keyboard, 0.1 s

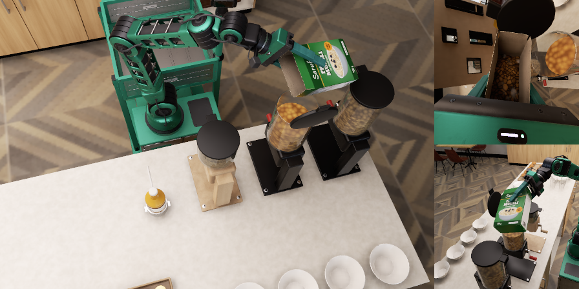R 325 1011 748, 89 43 -16, -41 90 14, 71. Camera 1612, 4 90 43, 100 -4 0

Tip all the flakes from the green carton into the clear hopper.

> x10
